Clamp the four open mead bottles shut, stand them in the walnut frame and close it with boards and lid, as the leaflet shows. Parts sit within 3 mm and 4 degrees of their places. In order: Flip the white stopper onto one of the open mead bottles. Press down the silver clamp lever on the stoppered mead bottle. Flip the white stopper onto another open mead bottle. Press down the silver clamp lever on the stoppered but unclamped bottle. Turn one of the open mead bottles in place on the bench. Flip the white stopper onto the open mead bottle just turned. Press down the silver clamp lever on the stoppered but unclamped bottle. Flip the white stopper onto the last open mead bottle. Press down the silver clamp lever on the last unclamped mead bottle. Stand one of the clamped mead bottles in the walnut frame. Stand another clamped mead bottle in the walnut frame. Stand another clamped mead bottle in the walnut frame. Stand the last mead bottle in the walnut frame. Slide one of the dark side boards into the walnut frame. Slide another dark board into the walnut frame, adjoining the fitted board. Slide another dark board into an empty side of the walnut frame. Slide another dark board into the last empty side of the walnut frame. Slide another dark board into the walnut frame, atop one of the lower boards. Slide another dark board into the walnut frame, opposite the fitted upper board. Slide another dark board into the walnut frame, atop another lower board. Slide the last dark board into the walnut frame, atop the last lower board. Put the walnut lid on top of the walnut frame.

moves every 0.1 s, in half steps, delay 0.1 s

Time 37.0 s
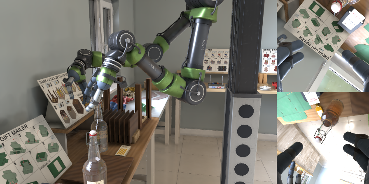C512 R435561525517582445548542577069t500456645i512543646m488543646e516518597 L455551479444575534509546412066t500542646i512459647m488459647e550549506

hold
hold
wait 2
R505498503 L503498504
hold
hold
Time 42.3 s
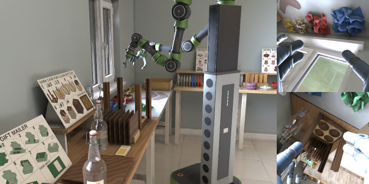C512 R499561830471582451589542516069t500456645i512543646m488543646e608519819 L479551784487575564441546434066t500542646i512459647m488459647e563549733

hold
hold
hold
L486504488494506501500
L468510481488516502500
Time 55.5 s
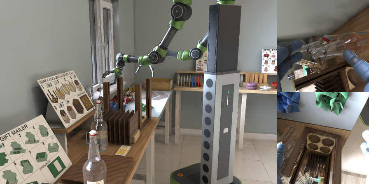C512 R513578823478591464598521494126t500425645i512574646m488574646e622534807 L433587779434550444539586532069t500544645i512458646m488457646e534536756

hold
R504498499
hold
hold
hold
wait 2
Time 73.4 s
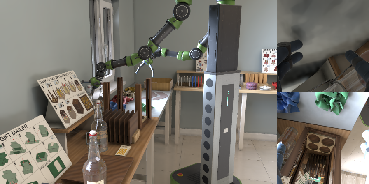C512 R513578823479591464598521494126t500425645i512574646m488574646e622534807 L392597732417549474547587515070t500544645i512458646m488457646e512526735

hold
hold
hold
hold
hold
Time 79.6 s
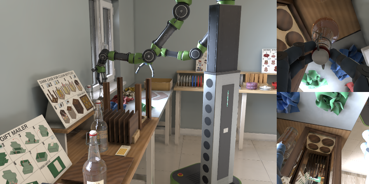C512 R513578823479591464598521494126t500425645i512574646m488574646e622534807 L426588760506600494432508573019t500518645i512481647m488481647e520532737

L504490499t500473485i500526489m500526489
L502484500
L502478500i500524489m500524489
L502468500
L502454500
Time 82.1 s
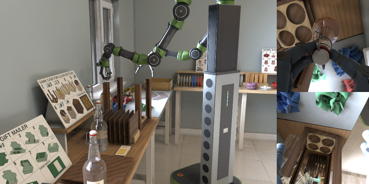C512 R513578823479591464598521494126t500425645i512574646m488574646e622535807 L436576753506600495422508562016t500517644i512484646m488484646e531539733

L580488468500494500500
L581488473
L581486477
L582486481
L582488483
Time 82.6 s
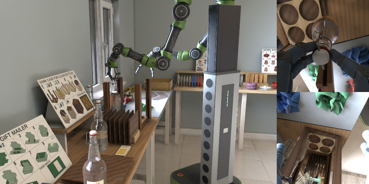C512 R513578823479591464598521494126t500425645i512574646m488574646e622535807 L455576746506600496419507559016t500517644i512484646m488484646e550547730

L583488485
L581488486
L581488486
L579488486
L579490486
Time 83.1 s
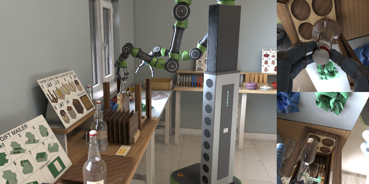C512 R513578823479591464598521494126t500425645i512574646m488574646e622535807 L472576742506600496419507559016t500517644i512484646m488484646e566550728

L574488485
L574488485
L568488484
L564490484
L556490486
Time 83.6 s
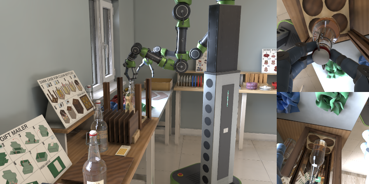C512 R513578823479591464598521494126t500425645i512574646m488574646e622534807 L487576739506600496419507559016t500517644i512484646m488484646e581550728

L549492487
R504498499 L539492489
L529494493
L521494494
L516494497
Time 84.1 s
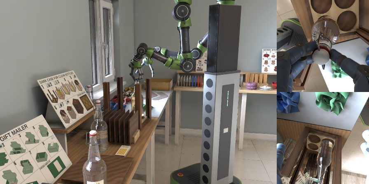C512 R513578823479591464598521494126t500425645i512574646m488574646e622534807 L496577737506600496419508559016t500517644i512484646m488484646e589550728

L510494498
L508494499
hold
L504492499
hold
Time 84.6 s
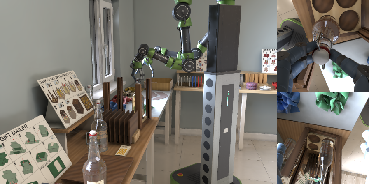C512 R513578823479591464598521494126t500425645i512574646m488574646e622534807 L497578737506600496419508559016t500517644i512484646m488484646e590549728

hold
hold
L504492499
L504496499
L506500499500498500500
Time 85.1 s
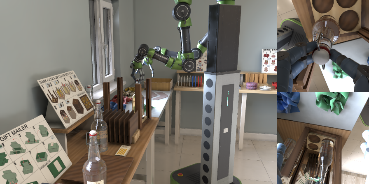C512 R513578823479591464598521494126t500425645i512574646m488574646e622534807 L497579737506600496419508559016t500517644i512484646m488484646e590549728

L504502499
L504502499
L504502501
L504502501
L504500499
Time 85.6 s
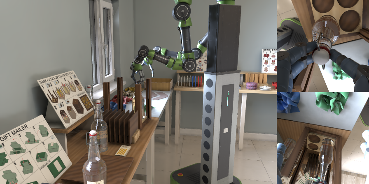C512 R513578823479591464598521494126t500425645i512574646m488574646e622534807 L497581737507600496419508558016t500517644i512484646m488484646e591549728

L504500499
L504498499
L504498499
L506498499
hold
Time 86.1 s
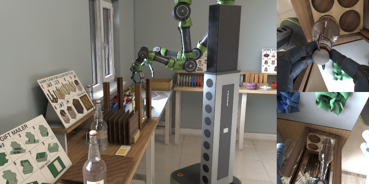C512 R513578823479591464598521494126t500425645i512574646m488574646e622534807 L497584737506600496419508558016t500517644i512484646m488484646e592549728

hold
hold
L504506499t500480490i500519492m500518492
Lt500493498i500507498m500507498
Lt500501500i500499500m500499500
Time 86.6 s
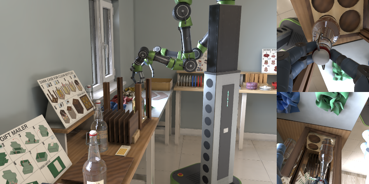C512 R513578823478591464598521494126t500425645i512574646m488574646e621534807 L497584737506600496419507558017t500517644i512484646m488484646e592549728

Lt500501500i500497500m500497500
Lt500502500i500496500m500496500
Lt500503500i500496500m500495500
Lt500512500i500487500m500487500
Lt500515500m500488500
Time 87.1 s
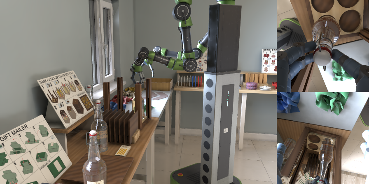C512 R513579823479591464598521494126t500425645i512574646m488574646e621534807 L497584737506600496419508558027t500523645i512479646m488479646e592549728

Lt500511500
Lt500503500i500496500
L502496500
L502486500
L504476499
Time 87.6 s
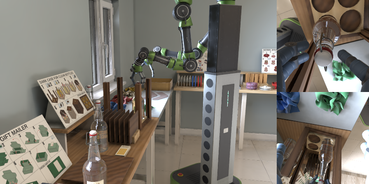C512 R513578823478591464598521494126t500425645i512574646m488574646e621534807 L497584737507600496419508558048t500534645i512469646m488469646e592549728

L504466497
L504464497
L502462500
L502466500
L502476500
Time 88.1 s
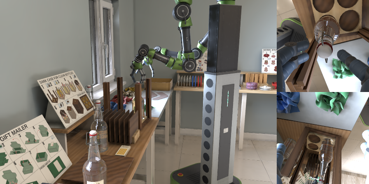C512 R513578823478591464598521494126t500425645i512574646m488574646e621534807 L497577737506600496419508558048t500533645i512469646m488468646e590549728

hold
L504494499
hold
hold
R493490485500498502500 L498484498500502500500t500505500i500495500m500495500
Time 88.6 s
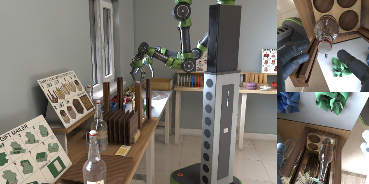C512 R513578823478591464598521494126t500425645i512574646m488574646e621534807 L497575737506600496419508558048t500533645i512469646m488468646e589550728

R478482469499496504500 L485472497500506500500t500509500i500490500m500491500
R458468445497494509500 L452468494498514500500
R444458427496492511500 L417474490498522498500m500494500
R434450414496490513500 L384480488498528498500i500498500
R434450412496490513500 L365484485500530498500
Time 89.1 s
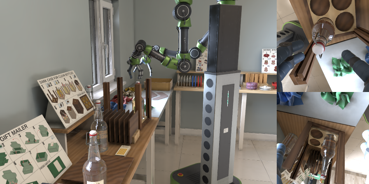C512 R507574815476589462597525497126t500425645i512574646m488574646e618532805 L490571736506600494423508564065t500542645i512460646m488460646e578550728

R446458426496492511500 L359488484500530498500
R462468446495494507500 L357488485500530500500
R482478469 L359488486500530500500
R496488487498498502500 L359486486498530500500
R503496495500500502500 L359488486498530500500
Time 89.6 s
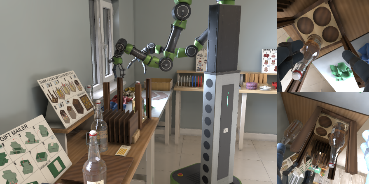C512 R495566800473587458595531502126t500425645i512574646m488574646e611528801 L455569733507599492442511581066t500542645i512459646m488459646e539543726

L361488486500530502500
L370490487500528502500
L382490487500524502500
R504498499 L407492490500520502500
L433492492498514502500
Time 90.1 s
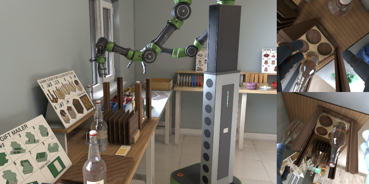C512 R495565800472587458595532502126t500425645i512574646m488574646e611528801 L428567730506599490459512591066t500542645i512459646m488459646e516530724

L465494496498508502500
L487496498
L500498500500502502500
hold
hold
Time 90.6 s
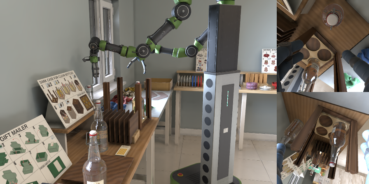C512 R495565800472587458595532502126t500425645i512574646m488574646e611528801 L419566729505599489465512593066t500542645i512459646m488459646e508522724

hold
hold
R504502499 L504502499
R504514499e496512501 L504512499e498514500
R504532499e496530501 L504530499e496532501
R504550499e496546501 L504548499e498546500
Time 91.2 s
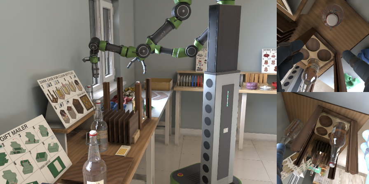C512 R495567800472587458595532502126t500425645i512574646m488574646e611531801 L419568729504599489465512593066t500542645i512459646m488459646e508524724

R502560500e496548501 L502560500e498550500
R502558500e496548501 L502558500e498550500
R504552499e496548501 L504554499e498550500
R504548499e496548501 L504548499e498548500
R506542499e496548501 L504542497e496548501
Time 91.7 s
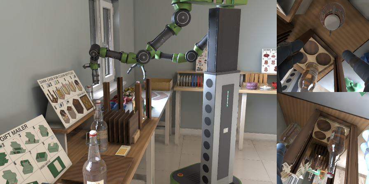C512 R495580800472587458595531502126t500425645i512574646m488574646e611542801 L419581729505599489465512593066t500542645i512459646m488459646e508536724

R504528499e494540501 L504528497e494538499
hold
hold
hold
hold
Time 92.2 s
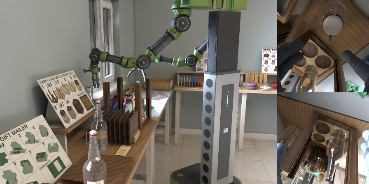C512 R495585800472587458595532502126t500425645i512574646m488574646e611548801 L419586729504599489465512593066t500542645i512459646m488459646e508542723

hold
L494488499500502502500
L481474497502506502500
L462456495502512502500
L452446492504516501500
L450448491504518501500
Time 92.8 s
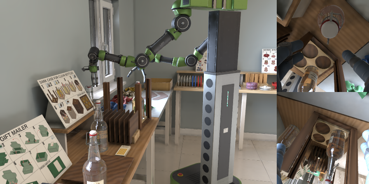C512 R495585800472587458595532502126t500425645i512574646m488574646e611548801 L414581728503599490470510595066t500542645i512459646m488459646e502535723

L454462492505516503500
L473490495504512501500
L489514498502506502500
L502518500
L504510499
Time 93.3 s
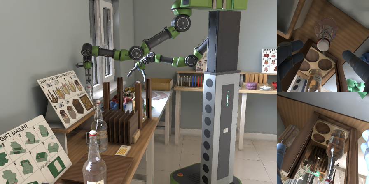C512 R495585800472587458595532502126t500425645i512574646m488574646e611548801 L406577727502600493479508597066t500542645i512459646m488459646e496525721

hold
hold
L504498499
L504500499t500495500i500504500m500504500
L504510501i500505500m500505500
L507522503500502500500t500495500i500505500m500505500
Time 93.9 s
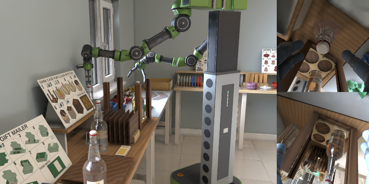C512 R495585800472587458595532502126t500425645i512574646m488574646e611548801 L406579727502600493479508597063t500540645i512461646m488461646e496525721

L507530503t500495500i500505500m500505500
L506534501t500495500i500505500m500505500
L504532499i500505500m500505500
L504530499t500496500i500505500m500505500
L504518499t500496500i500505500m500505500
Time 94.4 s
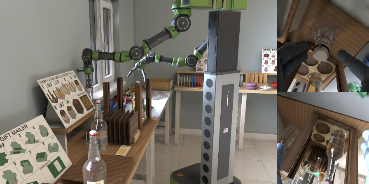C512 R495585800472587458595532502126t500425645i512574646m488574646e611548801 L406587727502600492479508598048t500533645i512469646m488468646e496525721

Lt500496501i500505500m500505500
Lt500496500i500505500m500505500
Lt500496500i500505500m500505500
Lt500495500i500505500m500505500
Li500505500m500505500
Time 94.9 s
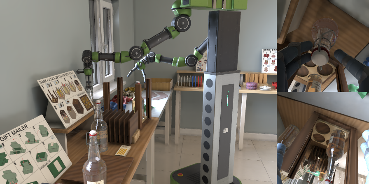C512 R495585800472587458595532502126t500425645i512574646m488574646e611548801 L406588728502600492479508598036t500527645i512475646m488475646e496525721

Lt500496500i500505500m500504500
Lt500496500i500505500m500504500
Lt500496500i500505500m500504500
Lt500496500i500505500m500505500
Lt500496500i500499500m500499500
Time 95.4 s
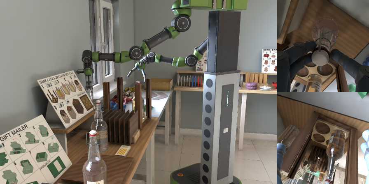C512 R495585800472587458595532502126t500425645i512574646m488574646e611548801 L406588727502600492479508598024t500521645i512481647m488480647e496525721

Lt500496500i500499500
Lt500495498i500505498m500505498
Lt500485494i500516495m500516495
Lt500475487i500525490m500524491
Lt500473485i500526488m500525489
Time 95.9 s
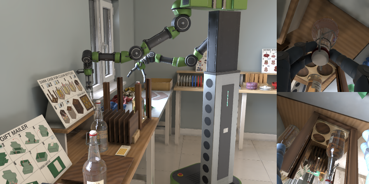C512 R495585800472587458595532502126t500425645i512574646m488574646e611548801 L406588727502600492479508598017t500517644i512484646m488482646e496525721

L504490501t500473485i500525489m500524490
L504484501
L504478501
L504468499
L504454499
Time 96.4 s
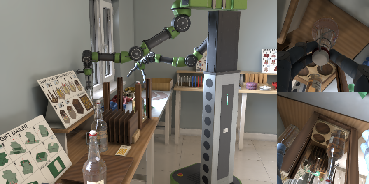C512 R494585800472587458595531502126t500425645i512574646m488574646e611548801 L406588728502600492480508598016t500516644i512484647m488482646e496526721

R508496499 L506438499
L506434499
L506428501
L506444501
hold
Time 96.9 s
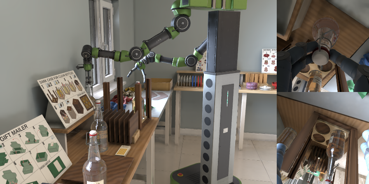C512 R495585800472587458595531502126t500425645i512574646m488574646e611548801 L406578728502600493479508598016t500516644i512484647m488482647e496527721

hold
hold
hold
hold
hold
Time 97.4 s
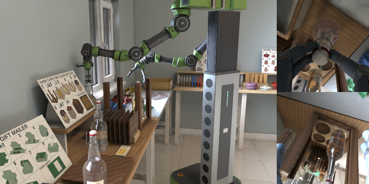C512 R494585800472587458595531502126t500425645i512574646m488574646e611548801 L406577728502600493480508598016t500516644i512484647m488482647e496526721

L508484499
L508484499
hold
hold
L510486500500498500500
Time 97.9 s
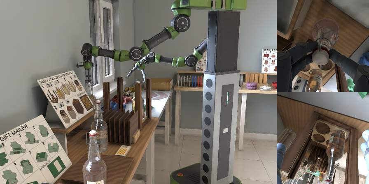C512 R495585800472587458595531502126t500425645i512574646m488574646e611548801 L406576728502600493479508598016t500516644i512484647m488482647e496526721

L513486502500494500500
L515486505500490500500
L520484509500484502500
L526486512500478502500t500474487i500525488m500524489
L531486515500472500500
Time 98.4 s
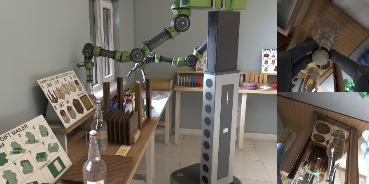C512 R494585800472587458595531502126t500425645i512574646m488574646e611548801 L408576728502600493473508596016t500516644i512484647m488482647e498529722

L535486516500466500500
L540486519500460500500
L544486521498456500500
L547486522500454500500
L547486522500452500500
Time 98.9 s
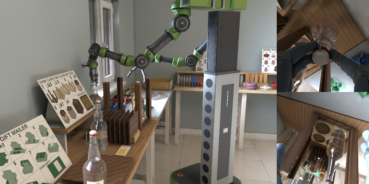C512 R495585800472587458595531502126t500425645i512574646m488574646e611548801 L416576733504600493447508584016t500517644i512484647m488483647e506540724

L549486522500452500500
L553486521500454500500
L556486520500458500500
L560488518500464500500
L562488515498468500500
